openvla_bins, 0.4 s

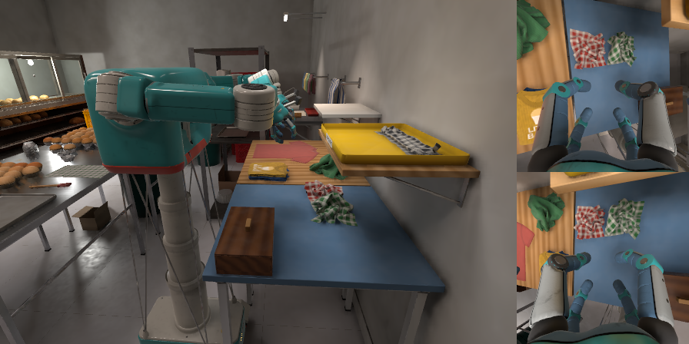R 104 -137 969, 44 71 55, -65 67 -34, 50, tips 0 -31 123, 32 0 123, 0 32 123, -31 0 123. L 129 -218 1171, 39 92 2, 53 -20 -82, 50, tips 0 32 123, 31 0 123, 0 -32 123, -32 0 123. Base. Camera 567, -2 -93 -38

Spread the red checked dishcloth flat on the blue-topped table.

128 135 130 128 128 128 100 128 128 128 128 128 128 128 128 128 128 128 128 128 135 131 128 128 128 102 128 128 128 128 128 128 128 128 128 128 128 128 128 128 128
